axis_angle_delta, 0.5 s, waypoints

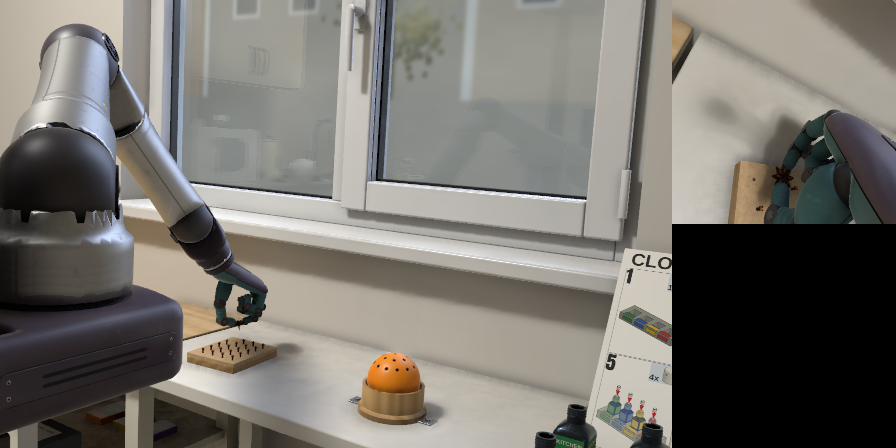R 630 265 47, 0 0 -100, 95 -32 0, 7, tips 18 31 107, 18 61 108, 6 44 64, -10 41 58, -21 41 52. Base. Camera -366 -612 410, 82 56 -12, 56 -82 5

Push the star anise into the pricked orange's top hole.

position: -3.7 -18.8 6.8; rotation: -0.03 0.29 -0.96 1.9; gripper: 0.0; thumb: 0.0 0.3 -0.2; index: 0.1 -0.5 -0.2; middle: 0.0 0.0 0.0; ring: 0.0 -0.1 0.1; little: 0.0 0.0 0.0
base: 0.0 0.0 0.0
